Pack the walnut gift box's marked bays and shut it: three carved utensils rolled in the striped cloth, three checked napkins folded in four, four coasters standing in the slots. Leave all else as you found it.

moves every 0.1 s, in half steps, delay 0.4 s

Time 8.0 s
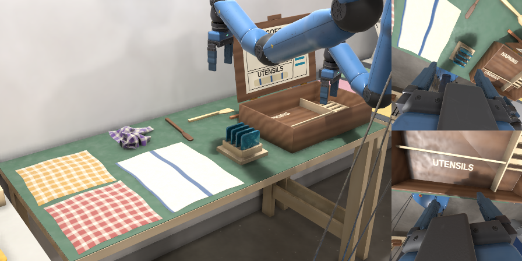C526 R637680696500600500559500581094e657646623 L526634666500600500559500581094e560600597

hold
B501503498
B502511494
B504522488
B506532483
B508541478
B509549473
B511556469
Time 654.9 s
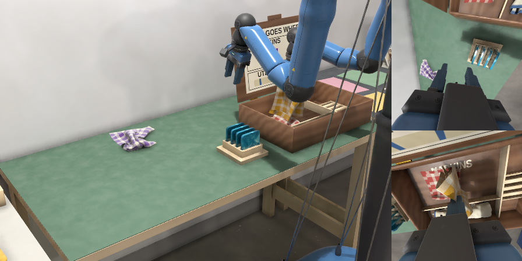C526 R606684734498600502582500558002e666634679 L539653683484596523555528421045e587636613

R528528519491500516500
R530526520488500517500
R528526519488500517500
R526528518488500517500
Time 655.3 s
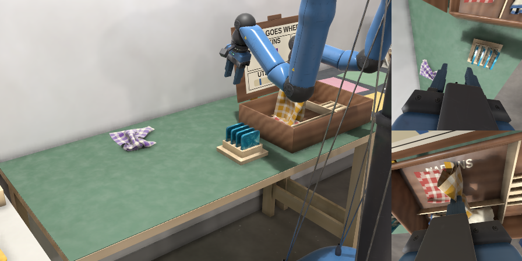C526 R609692736495600496581506558002e667634680 L539653684484596523555528421045e587636613

R526528518488500517500
R525528520486500519500
R526530518486500519500
R526530518488500519500
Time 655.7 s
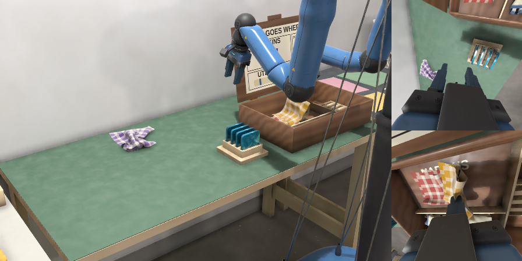C526 R616699740482598488579522557002e670634681 L539653684484596523555528421045e587636613

R526528518488500519500
R526528518486500519500
R524528518486500519500
R526526518486500517500
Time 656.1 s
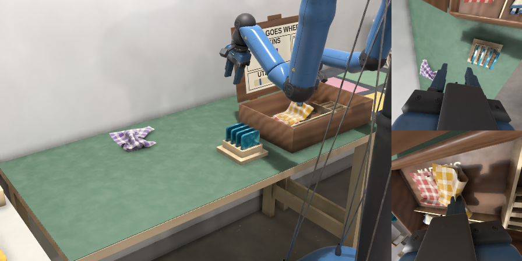C526 R621705744468592478575539554002e672634685 L539653684484596523555528421045e587636613

R526524518
R524522516503500499500
R517518512506500494500
R511510505
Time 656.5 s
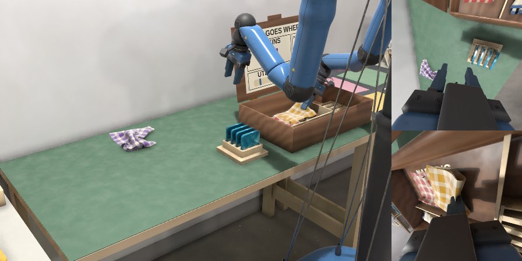C526 R627712748455583468568555549002e673631695 L539653683484596523555528421045e587636613

R506504502
hold
R499500502
hold
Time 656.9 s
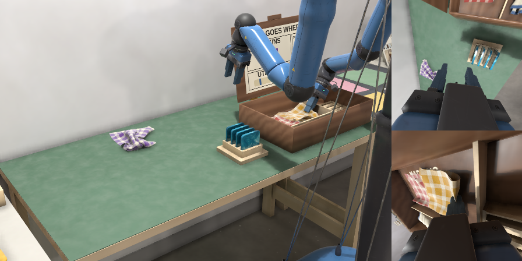C526 R631716751455584468568555549002e673629701 L539653684484596523555528421045e587636613

hold
hold
hold
R500498500500500500516 L502500501500496500500
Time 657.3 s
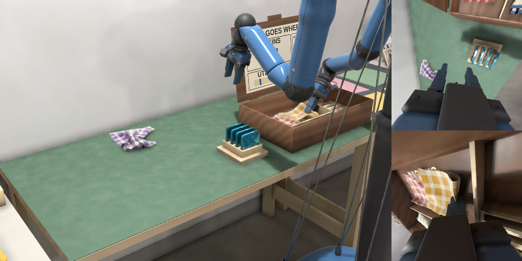C526 R632717752455584469568555549002e673628702 L539653684484596523555528421045e587636613

R500496500 L503500503501492498500
R502496501 L504498508503486497500
R504496501 L507498511504480495500
R504494501 L509500513504476495500
R504492501 L510500516504474493500
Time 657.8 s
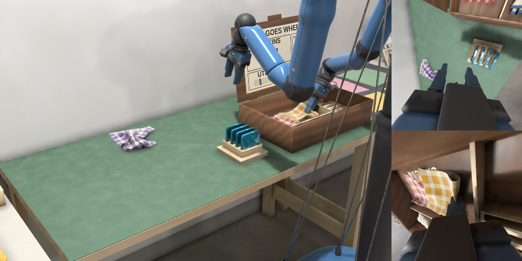C526 R632717752455584469568554549002e673628702 L539653684484596523556528422045e587636613

R507490504 L512498516504472493500
R508488507 L512498516506470494500
R508484507 L510498516506470494500
R511480505 L510498516504472493500
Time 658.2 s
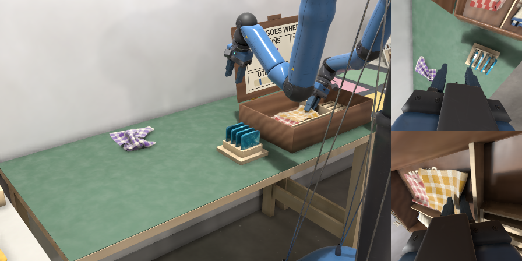C526 R632716752455584469568554549018e674629701 L540653686484596523567527431045e587636614

R513466506503498499500 L512498516504472493500
R512450508509492497505 L512500514506470494500
R505436506516486495500 L510498514506470494500
R499426497523480494508 L510498514504472493500
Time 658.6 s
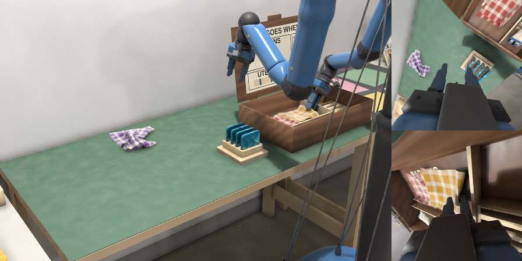C526 R634713753455584469568555549018e674629701 L543653689484596523582526449045e586635615

R495428494525476495500 L510498516504472493500
R494436494523476494500 L510498516506470494500
R491448495520474496500 L510500516506470494500
R491458495520472496500 L512500516504472493500
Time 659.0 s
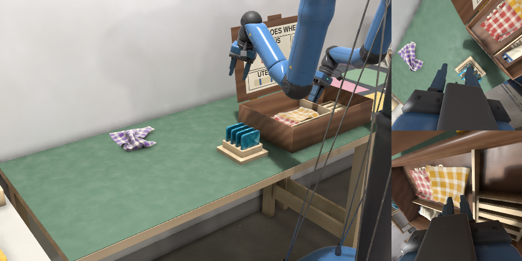C526 R636703755459587472566549556022e675631695 L545653693484596523593523470045e586635617

R491464495520470496500 L512498516505472491500
R491464495518470497503 L512498516507472492497
R491464495518472497500 L512500516506472494500
R494464494520472498504 L512500514504470493500
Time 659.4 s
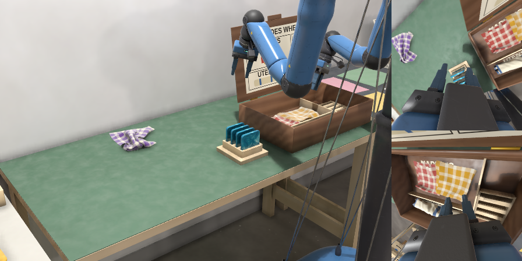C526 R635688754467593482556535575026e675634687 L547652696483596523598519493045e586635619

R492464493520470498500 L514498515504470493500
R491464495518472495504 L514498515506472494500
R491464495518472495500 L512500514506472494500
R491464495518472497500 L512500516506472494500
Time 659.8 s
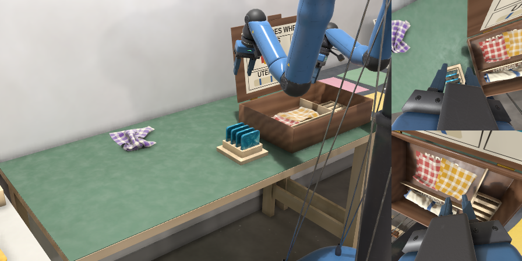C526 R633680753473596489539521590026e675634684 L550652700484596523598513515045e586634622

R491464495520472498500 L514498517506472494500
R491464495520472496500 L514498515504470493497
R491464495518472495503 L514500515504470493500
R491464495518472497500 L514500515506472494500
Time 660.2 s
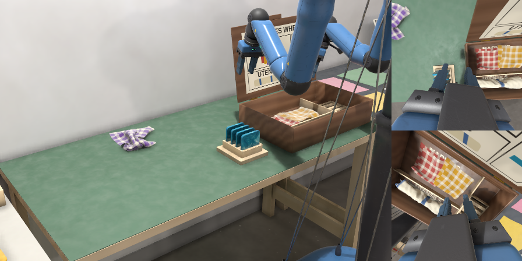C526 R631672752478597498518506598031e675635681 L553652703484596523593507537042e586634624

R490466497518470497500 L514500515506472494500
R492470498518470495500 L514500515506472494500
R490474497518472495500 L512498516506472494497
R490478497516472495500 L512498516506470494496
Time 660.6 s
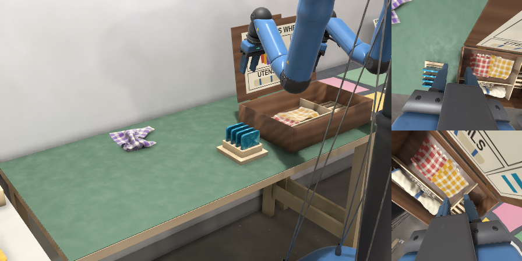C526 R629664751480598508496491600034e675635679 L556652707483596523582500557042e587633626

R490478497517470493500 L514500515504470493500
R490478497517472493500 L514500515504472493500
R490480497514474494500 L512498514506474494500
R492482498512478495500 L509498511506478494500
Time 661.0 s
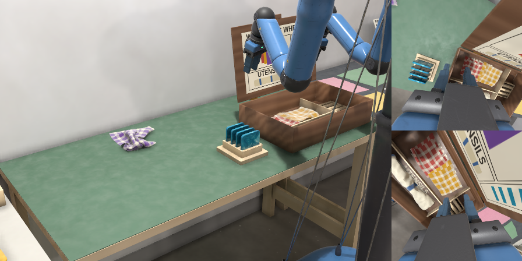C526 R627657750480597517474478594034e675635677 L559652710483596524567494574036e587633628

R495488496509484499500 L508500507504486495500
R497494497506490500500 L505500504501492498500
R498496499503496499500 L501500503500496500500
hold
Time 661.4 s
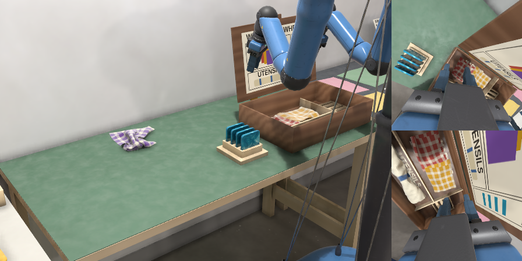C526 R625653749481595525453469583034e674636676 L562652714483596523549488586035e588632630

L500500500
hold
hold
B500503500
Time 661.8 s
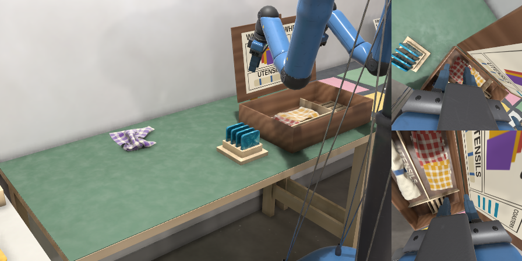C526 R624651749480594528446466577034e675636675 L563652715483596523542485590035e588632631

B500510500
B501518500
B501525500
B501531500
B501537500
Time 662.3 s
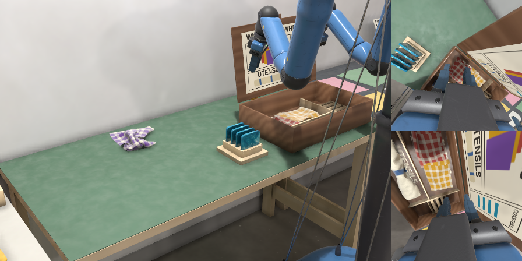C526 R624651749480594528446466577034e674636675 L563652715483596524542485590035e587632631

B502543500
B502548499
B502552499
B502556500
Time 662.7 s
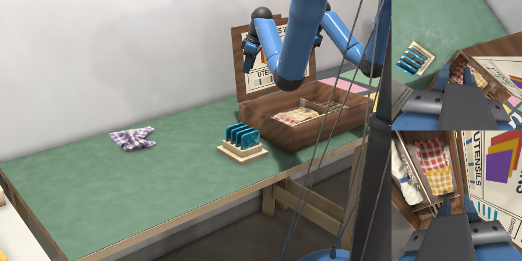C526 R616651743480594527446466577034e666636669 L554652709483596523542486590035e579632625

B502558500
B502561500
B502562500
B502563500
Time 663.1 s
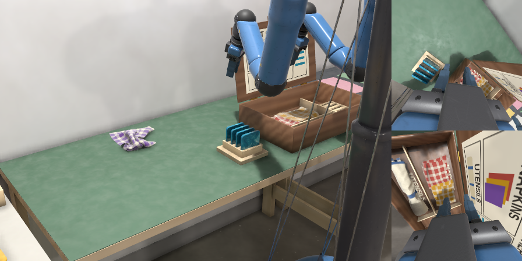C526 R598651732480594528446466577034e648636658 L537652698483596523542486590035e561632614

B502562500
R502500501 B502561500
B502559499
B502556499
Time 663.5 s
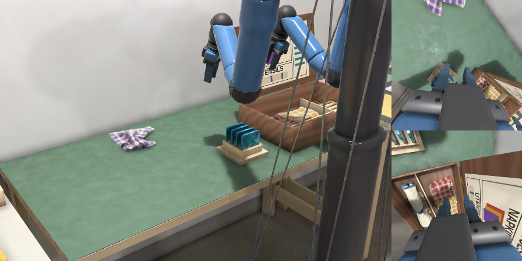C526 R576651717480594528446466577034e626636643 L514652683483596524542485590035e539632599

B502552500
B502548500
B502543500
B501538500
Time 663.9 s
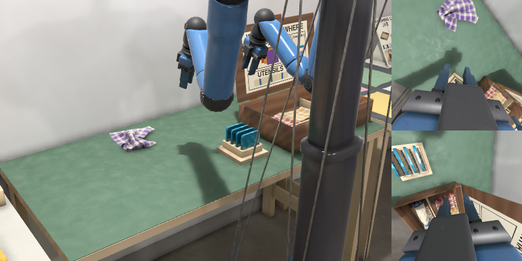C526 R553651702480594528446466577034e603636628 L492652668483596524542485590035e516632584

B501531500
B501525500
B501518500
B500511500
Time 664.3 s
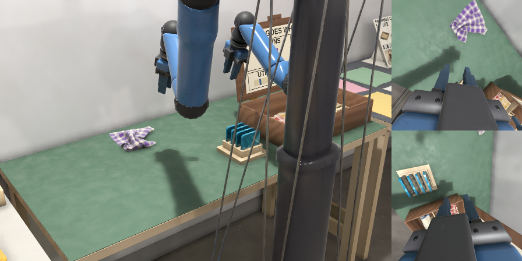C526 R535651690481594528446466577034e585636616 L473652656483596524542485590035e498632572

hold
hold
hold
R502504501 L502502501
